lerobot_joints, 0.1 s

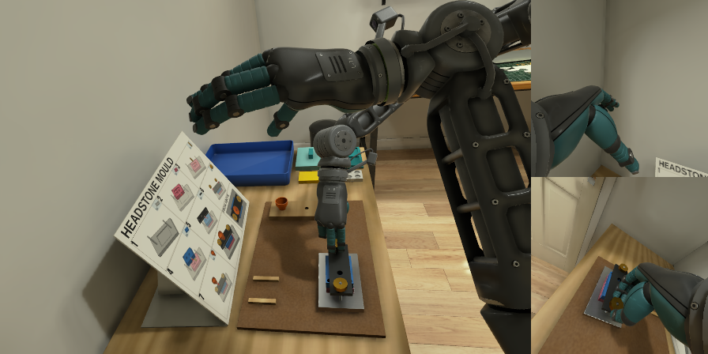R joints 42 55 -70 100 90 -48 -53, 446 -182 900, 0 -1 -100, 14 99 -1, 20, tips 15 29 125, 24 64 125, 6 63 126, -10 42 56. L joints 37 5 -48 121 -41 -94 81, 558 30 1296, 81 -15 -57, -52 -64 -57, 96, tips 15 12 123, 21 -106 124, 4 -106 125, -13 -107 122. Torso joints 560. Camera 465 371 1435, 18 -83 -53, -98 -14 -13
{"right_j1.pos": 41.7, "right_j2.pos": 55.2, "right_j3.pos": -69.7, "right_j4.pos": 99.7, "right_j5.pos": 89.8, "right_j6.pos": -48.2, "right_j7.pos": -52.8, "right_grip.pos": 20, "right_thumb_x.pos": 14.6, "right_thumb_y.pos": 28.6, "right_thumb_z.pos": 124.6, "right_index_x.pos": 23.8, "right_index_y.pos": 63.7, "right_index_z.pos": 125.5, "right_middle_x.pos": 6.4, "right_middle_y.pos": 62.7, "right_middle_z.pos": 125.5, "right_ring_x.pos": -10.2, "right_ring_y.pos": 41.9, "right_ring_z.pos": 56.4, "left_j1.pos": 36.8, "left_j2.pos": 4.6, "left_j3.pos": -47.7, "left_j4.pos": 120.6, "left_j5.pos": -41.0, "left_j6.pos": -94.4, "left_j7.pos": 81.4, "left_grip.pos": 100, "left_thumb_x.pos": 15.0, "left_thumb_y.pos": 12.0, "left_thumb_z.pos": 123.1, "left_index_x.pos": 21.1, "left_index_y.pos": -105.7, "left_index_z.pos": 124.2, "left_middle_x.pos": 4.0, "left_middle_y.pos": -106.2, "left_middle_z.pos": 125.3, "left_ring_x.pos": -12.6, "left_ring_y.pos": -106.9, "left_ring_z.pos": 121.5, "t1.pos": 560.0}

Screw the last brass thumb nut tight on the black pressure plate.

{"right_j1.pos": 37.1, "right_j2.pos": 58.6, "right_j3.pos": -68.1, "right_j4.pos": 107.0, "right_j5.pos": 71.7, "right_j6.pos": -39.3, "right_j7.pos": -22.9, "right_grip.pos": 5, "right_thumb_x.pos": 16.4, "right_thumb_y.pos": 41.4, "right_thumb_z.pos": 121.3, "right_index_x.pos": 22.6, "right_index_y.pos": 56.4, "right_index_z.pos": 123.4, "right_middle_x.pos": 5.6, "right_middle_y.pos": 55.6, "right_middle_z.pos": 122.7, "right_ring_x.pos": -10.1, "right_ring_y.pos": 41.8, "right_ring_z.pos": 56.4, "left_j1.pos": 37.0, "left_j2.pos": 4.5, "left_j3.pos": -47.7, "left_j4.pos": 120.6, "left_j5.pos": -41.0, "left_j6.pos": -94.6, "left_j7.pos": 81.2, "left_grip.pos": 100, "left_thumb_x.pos": 15.0, "left_thumb_y.pos": 12.0, "left_thumb_z.pos": 123.1, "left_index_x.pos": 21.1, "left_index_y.pos": -105.6, "left_index_z.pos": 124.2, "left_middle_x.pos": 4.0, "left_middle_y.pos": -106.2, "left_middle_z.pos": 125.3, "left_ring_x.pos": -12.6, "left_ring_y.pos": -106.9, "left_ring_z.pos": 121.5, "t1.pos": 558.5}
